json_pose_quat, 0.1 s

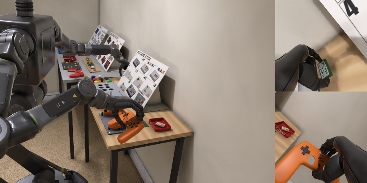R 436 -234 166, 44 -1 -90, 85 32 42, 52, tips 15 14 124, 21 81 125, 4 81 126, -12 81 122, -28 77 109. L 448 654 51, -7 14 -99, -90 -43 0, 30, tips 15 -16 124, 15 -78 125, 6 -45 63, -10 -42 56, -22 -42 51. Base. Camera 364 -981 612, 11 91 -39, 99 -9 7
{"right": {"position": [0.436, -0.234, 0.166], "rotation": [0.188, 0.567, 0.791, 0.130], "gripper": 0.052, "thumb": [0.015, 0.014, 0.124], "index": [0.021, 0.081, 0.125], "middle": [0.004, 0.081, 0.126], "ring": [-0.012, 0.081, 0.122], "little": [-0.028, 0.077, 0.109]}, "left": {"position": [0.448, 0.654, 0.051], "rotation": [0.041, -0.843, 0.532, 0.065], "gripper": 0.030, "thumb": [0.015, -0.016, 0.124], "index": [0.015, -0.078, 0.125], "middle": [0.006, -0.045, 0.063], "ring": [-0.010, -0.042, 0.056], "little": [-0.022, -0.042, 0.051]}, "base": [0.000, 0.000, 0.000]}

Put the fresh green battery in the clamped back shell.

{"right": {"gripper": 0.037, "thumb": [0.017, 0.048, 0.115], "index": [0.020, 0.061, 0.122], "middle": [0.004, 0.071, 0.124], "ring": [-0.012, 0.076, 0.121]}, "left": {"position": [0.423, 0.640, 0.079], "rotation": [0.056, -0.824, 0.561, 0.049], "gripper": 0.015, "thumb": [0.015, -0.028, 0.123], "index": [0.016, -0.066, 0.124], "ring": [-0.011, -0.042, 0.057], "little": [-0.022, -0.042, 0.050]}}
